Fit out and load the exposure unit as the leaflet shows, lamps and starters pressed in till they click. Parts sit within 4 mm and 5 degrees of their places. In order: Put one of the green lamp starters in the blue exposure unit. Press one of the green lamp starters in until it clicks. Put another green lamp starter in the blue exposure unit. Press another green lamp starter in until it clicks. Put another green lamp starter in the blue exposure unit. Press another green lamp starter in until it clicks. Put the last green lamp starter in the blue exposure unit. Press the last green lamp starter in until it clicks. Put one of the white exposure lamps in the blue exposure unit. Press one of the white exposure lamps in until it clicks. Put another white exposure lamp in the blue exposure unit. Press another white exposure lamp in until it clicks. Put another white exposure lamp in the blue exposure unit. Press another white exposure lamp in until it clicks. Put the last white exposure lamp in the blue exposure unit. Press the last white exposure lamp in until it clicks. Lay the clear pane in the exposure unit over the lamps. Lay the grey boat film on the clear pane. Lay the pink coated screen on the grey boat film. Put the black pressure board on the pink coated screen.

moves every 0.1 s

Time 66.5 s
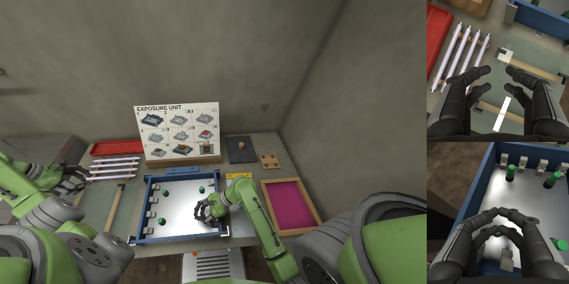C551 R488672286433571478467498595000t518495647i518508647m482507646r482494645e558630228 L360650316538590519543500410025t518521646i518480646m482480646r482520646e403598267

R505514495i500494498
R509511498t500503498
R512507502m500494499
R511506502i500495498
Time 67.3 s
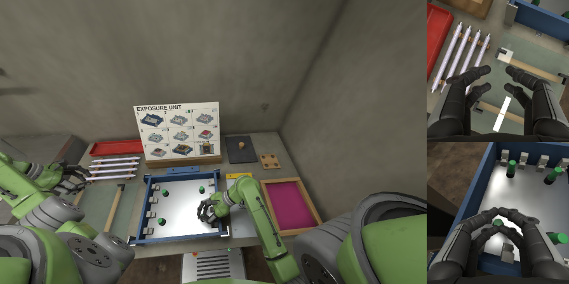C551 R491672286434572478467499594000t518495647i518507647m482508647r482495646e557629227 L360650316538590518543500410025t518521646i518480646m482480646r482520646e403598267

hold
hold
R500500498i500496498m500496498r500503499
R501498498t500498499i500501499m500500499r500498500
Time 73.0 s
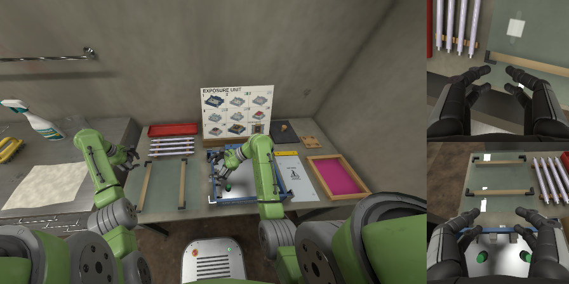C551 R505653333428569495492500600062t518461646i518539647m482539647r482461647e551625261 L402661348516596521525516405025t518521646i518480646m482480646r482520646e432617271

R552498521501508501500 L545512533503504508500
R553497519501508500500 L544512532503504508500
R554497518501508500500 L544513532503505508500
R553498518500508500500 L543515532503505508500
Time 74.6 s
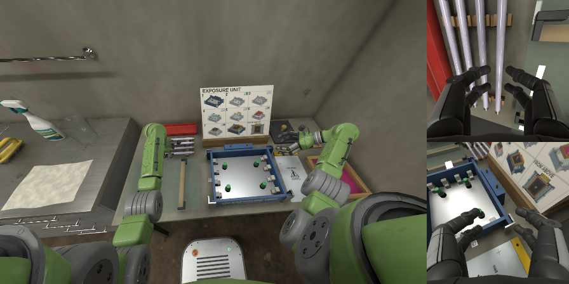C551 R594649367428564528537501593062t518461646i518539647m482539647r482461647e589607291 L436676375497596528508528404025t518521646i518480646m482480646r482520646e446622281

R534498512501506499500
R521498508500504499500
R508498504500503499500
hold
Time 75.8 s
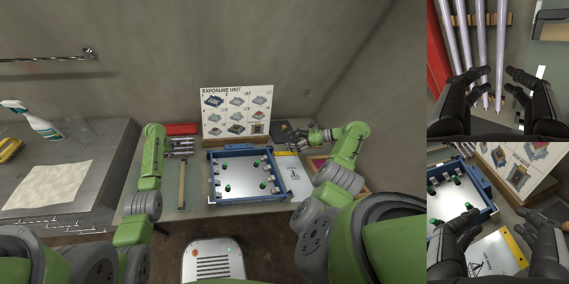C551 R605649372431564533543500590062t518461646i518539647m482539647r482461647e595603294 L436676375497596527508528404025t518521646i518480646m482480646r482520646e446622281

hold
L499502498
L499505498
L498509500
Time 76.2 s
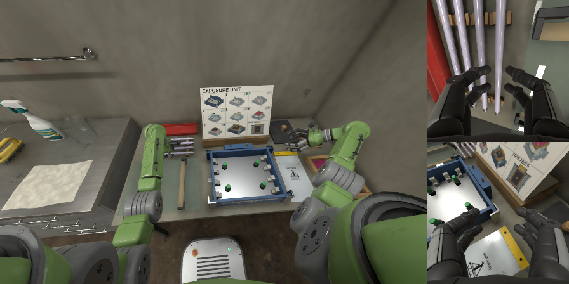C551 R605649372431564533543500590062t518461646i518539647m482539647r482461647e595603294 L436678375497596527508528404025t518521646i518480646m482480646r482520646e446623281

L498513501
L498515502
L499514503t500498500i500502500m500502500r500498500
L499510502t500496500i500504500m500504500r500496500
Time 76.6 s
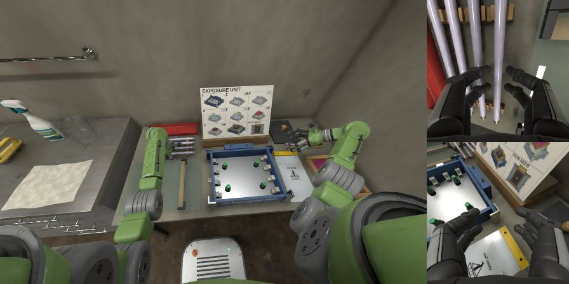C551 R605649372431564533543500590062t518461646i518539647m482539647r482461647e596603294 L436684376497596527508527404023t518520646i518480646m482480646r482520646e446623282

L499506500t500496500
L499502499t500496500i500504500m500504500r500496500
Lt500499499
Lt500494498i500509497m500509497r500491497
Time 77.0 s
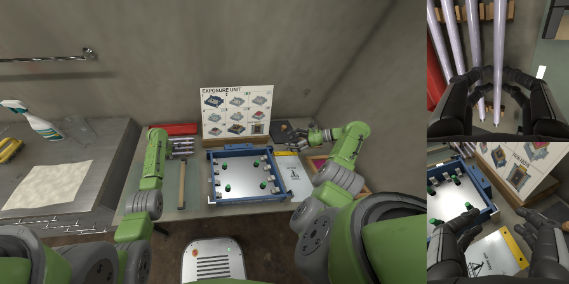C551 R605649372431564533543500590062t518461646i518539647m482539647r482461647e595603294 L435685376497596527508528404015t518516646i518485646m482485646r482515646e446624282

L499500499500501499500t500500501i500501500m500501500r500499500
Lt500495499i500507498m500507498r500493498
L499499499500500500500t500490496i500514494m500514494r500486494
Lt500487494i500518492m500518492r500481492
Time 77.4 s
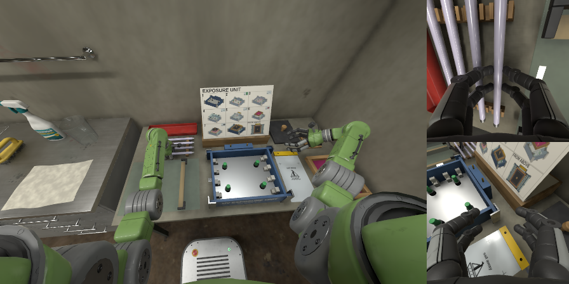C551 R605649372431564533543500590062t518461646i518539647m482539647r482461647e596603294 L435685376498596527507527404011t518514646i518487646m482487646r482514646e446624282

Lr500482492
hold
L499497499r500483493
L500494499
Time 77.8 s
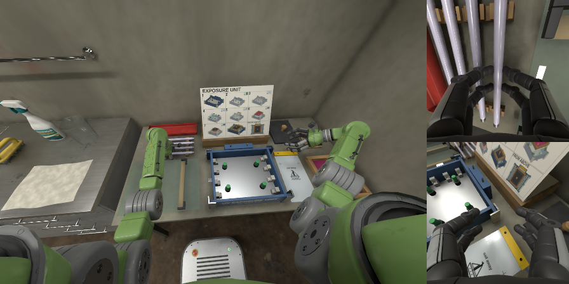C551 R605649372431564533543500590062t518461646i518539647m482539647r482461647e596603294 L435685376498596527507527404010t518513645i518487646m482487645r482513646e446624282

L501487499
L505480499
L517474500501500500500
L530471501502500500500
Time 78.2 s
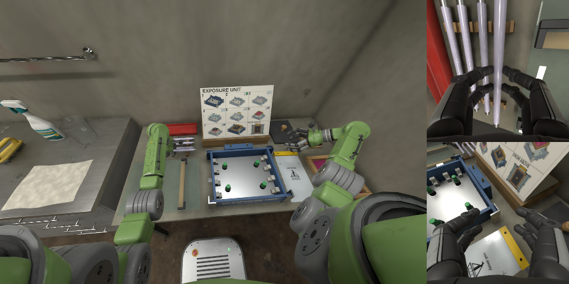C551 R605649372431564533543500590062t518461646i518539647m482539647r482461647e596603294 L441676377498596528507529404010t518513645i518487646m482487645r482513646e447622282

L541472501503500500500
L548474502503500500500
L551478502503500500500
L552479502503500500500
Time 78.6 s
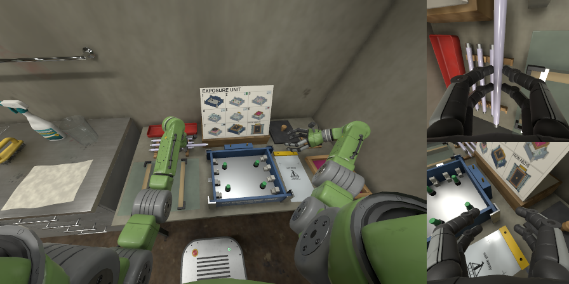C551 R605649372431564533543500590062t518461646i518539647m482539647r482461647e595603294 L461666378497594533507533406010t518513645i518487646m482487645r482513646e454619281

L552481502503500500500
L552481502504500500500
L553484499504500499500
L553485496504501499500
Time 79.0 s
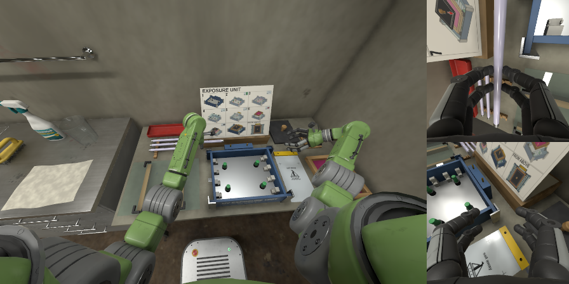C551 R605649372431564533543500590062t518461646i518539647m482539647r482461647e595603294 L484658378497593538507538408010t518513645i518487646m482487645r482513646e463616282

L553488493504501500500
L553493489504500500500
L553497485503500500500
L553499483503500500500
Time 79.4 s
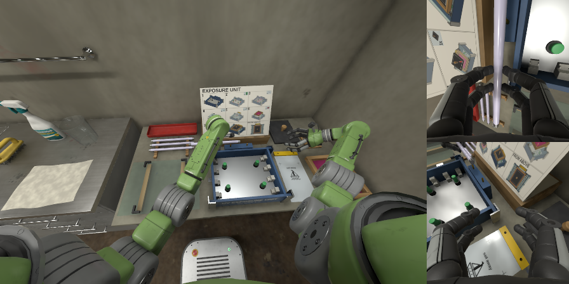C551 R605649372431564533543500590062t518461646i518539647m482539647r482461647e595603294 L507656374496591542507542410010t518513645i518487646m482487645r482513646e472615280

Re501498501 L552502482504500500500e522503494
L551506481504500500500
L548513482504501499500
L545520484503501499500
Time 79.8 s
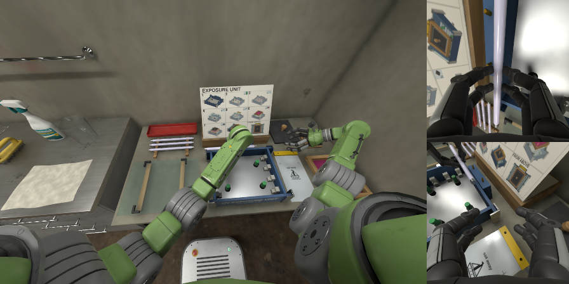C551 R605649372431564533543500590062t518461646i518539647m482539647r482461647e595602294 L528660367496588547507547412010t518513645i518487646m482487645r482513646e481615278

L538529486502500500500
L531532488502500500500
L521527491
L512518494502500499500
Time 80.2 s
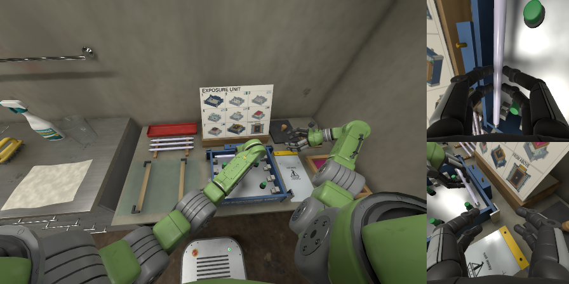C551 R604649372431564533543500590062t518461646i518539647m482539647r482461647e595602294 L541671363496587549507549413010t518513645i518487646m482487645r482513646e488616277

L504509497
L500503498
hold
hold
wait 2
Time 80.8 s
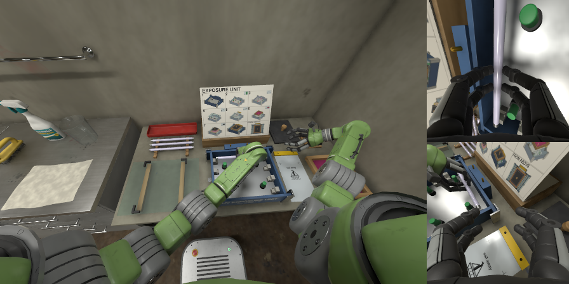C551 R605649372431564533543500590062t518461646i518539647m482539647r482461647e595602294 L542673362496587550507550414010t518513645i518487646m482487645r482513646e489617276

hold
L498499499
hold
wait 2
L499501499t500485493i500520490m500521490r500480490
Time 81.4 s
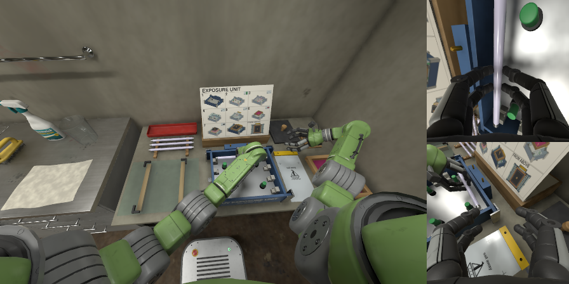C551 R605649372431564533543500590062t518461646i518539647m482539647r482461647e595602294 L541673362496587550507550414010t518513645i518487646m482487645r482513646e489617276

L499503499i500521490r500479490
L498507499m500522490
L498511499t500484492i500522489m500522489r500478489
L498512499
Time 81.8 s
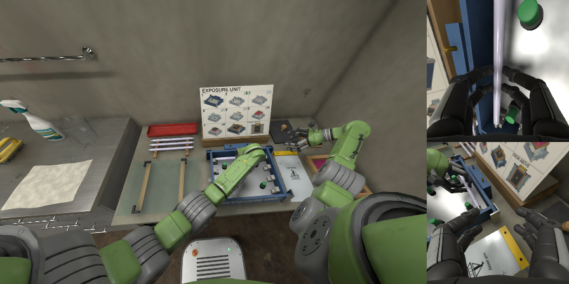C551 R604649372431564533543500590062t518461646i518539647m482539647r482461647e595602294 L541676363496587550507550414010t518513645i518487645m482487645r482513645e489618276

L499510499
L500507499i500523489m500523489r500477489
L499505498t500487494i500518492m500518492r500482492
L499501499500500500500t500496499i500506498m500506498r500494498
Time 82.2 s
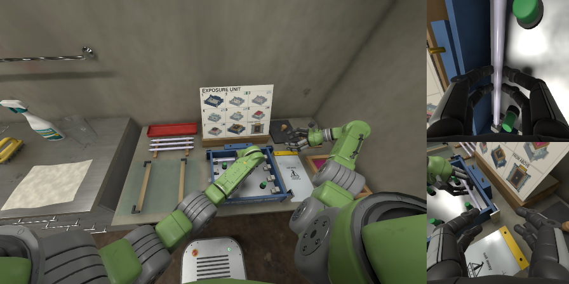C551 R604649372431564533543500590062t518461646i518539647m482539647r482461647e595602294 L541680362496587550507550414010t518513645i518487645m482487645r482513645e489619276

Lt500501500i500499500m500499500r500501500
L499499499t500501500i500499500m500499500r500501500
Lt500501500i500499500m500499500r500501500
hold
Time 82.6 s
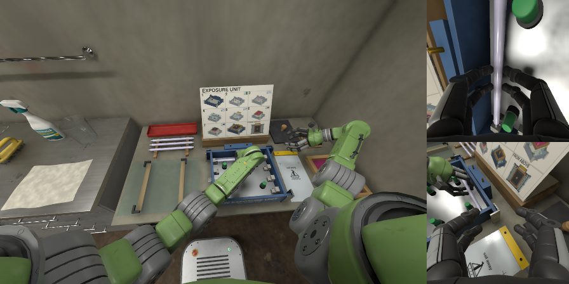C551 R604649372431564533543500590062t518461646i518539647m482539647r482461647e595602294 L541680363496587550507550414015t518515646i518485646m482485646r482515646e489618277

hold
L499497498t500500499r500500499
L499495497t500499501i500501501m500501501r500499501
L500493495t500497501i500503501m500503501r500497501
L500492494i500504501m500504501
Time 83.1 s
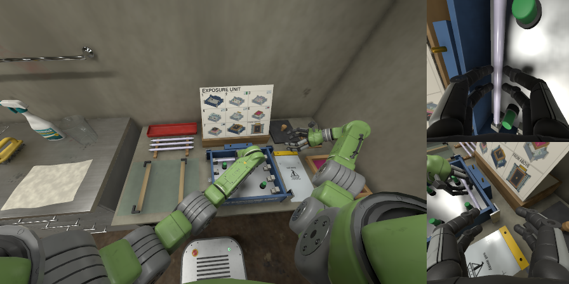C551 R604649372431564533543500590062t518461646i518539647m482539647r482461647e595602294 L541679362496587550507550414014t518515647i518485647m482485647r482515647e489618276

L499493495t500499499i500502499m500502499r500499499
L500495497t500485492i500523488m500523488r500478489
Lt500472484i500539474m500539474r500461475
L499500499t500473484i500537474m500537474r500462474
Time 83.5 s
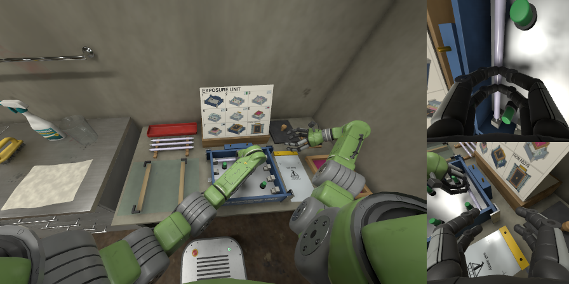C551 R605649372431564533543500590062t518461646i518539647m482539647r482461647e595602295 L542677361496587550507550414000t518507643i518496642m482495642r482505643e489618275

L498502499t500477486i500531478m500532477r500467477
L498504500t500505503i500494504m500495503r500504503
L498506499t500495498i500509497m500510496r500489496
L497510497t500484492i500522488m500523487r500476487
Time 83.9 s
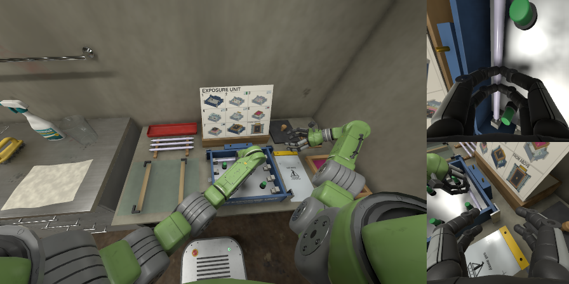C551 R605648372431564533543500590062t518461646i518539647m482539647r482461647e595602295 L541678361496586550507550414000t518508645i518496643m482494643r482506644e489619276

L496514498t500502501i500496502m500498502r500501501
L495516498499501500500t500502501i500496502r500502501
L499500501500500500500t500504502i500492504m500492504r500504502
Lt500499500i500497503m500495503r500498500
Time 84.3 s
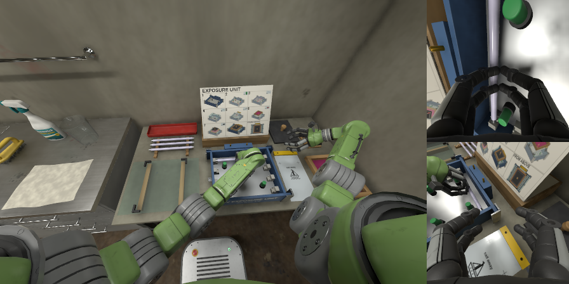C551 R605648373431564533543500590062t518461646i518539647m482539647r482461647e595602296 L541679361496586551507551414000t518511646i518496643m482495643r482509646e488620276

Li500498502m500496502r500497499
Lm500497502
L498502500t500498499i500497502m500497502r500497499
Lt500500501i500491504m500493505r500502501
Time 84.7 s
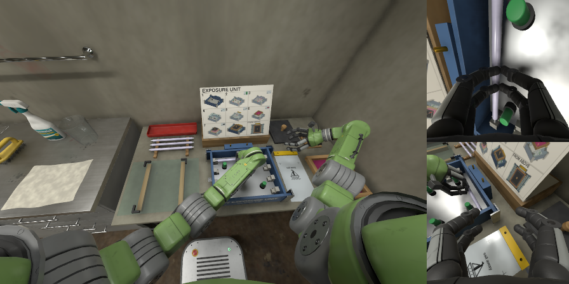C551 R604648372431564533543500590062t518461646i518539647m482539647r482461647e595602295 L542678361496586551507551414000t518510646i518497643m482496643r482509646e488619275

L498500500499500500500i500490505m500491505
L498497501i500489505m500490506
L498497504i500488505m500489505
L499500505
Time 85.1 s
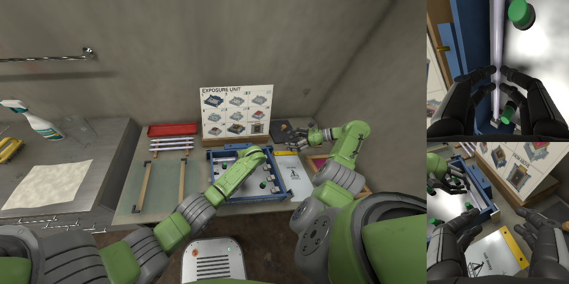C551 R604649372431564533543500590062t518461646i518539647m482539647r482461647e595602295 L541677361496587550507550414007t518511647i518488648m482487648r482510647e488618276

L500500503i500500499m500500499
L500500500500500500500i500504498m500503498
L499502500m500504498
L499504501t500500499
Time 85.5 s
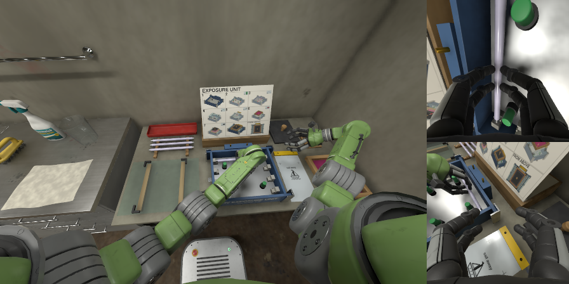C551 R605648372431564533543500590062t518461646i518539647m482539647r482461647e595602295 L542678362496587549507550413007t518511647i518488647m482488647r482511647e489618277

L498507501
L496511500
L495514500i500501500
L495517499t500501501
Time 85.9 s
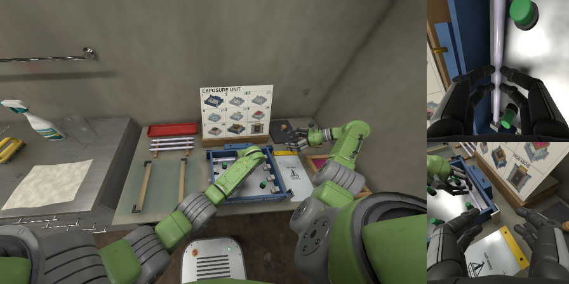C551 R605648373431564533543500590062t518461646i518539647m482539647r482461647e595602296 L542679363496586550507550414008t518511646i518487647m482487647r482511646e489619277

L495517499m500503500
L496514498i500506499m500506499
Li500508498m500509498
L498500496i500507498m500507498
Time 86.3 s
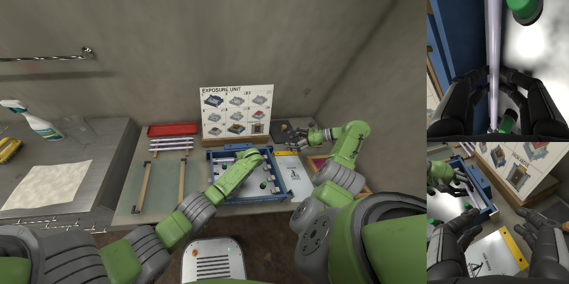C551 R604649372431564533543500590062t518461646i518539647m482539647r482461647e595602294 L541683362496587549507550413007t518510646i518486648m482486648r482510647e488619275

Li500507498m500507498
Li500507497m500507497
Lt500502501m500508497
L499501497t500507501i500503497m500503497r500505500
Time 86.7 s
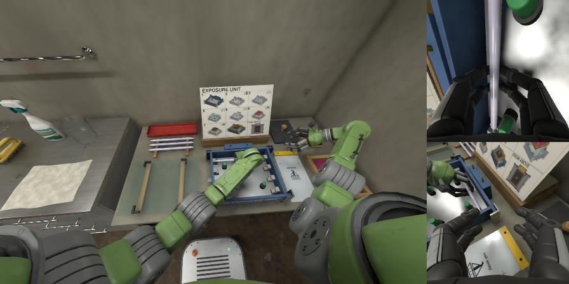C551 R605649372431564533543500590062t518461646i518539647m482539647r482461647e595602294 L540683362496587550507550414007t518510646i518487648m482487648r482511647e488619276

L500500500t500513501i500498497m500498497r500509500
L500499502t500514501i500496497m500497497r500509500
L501499502t501514502i500495499m500496499r500509501
L500499501t501511502i500495501m500495501r500507500
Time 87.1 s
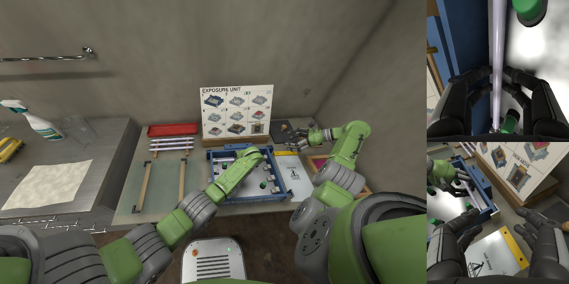C551 R605648372431564533543500590062t518461646i518539647m482539647r482461647e595602295 L541683364496587550507550414018t518518645i518484644m482485645r482518646e490618278

L500499500i500497502m500496502r500505500
L500499500t500502501i500499501m500500501r500497499
L500497499t500491498i500511496m500512496r500483495
Lt500481493i500523489m500524489r500470488
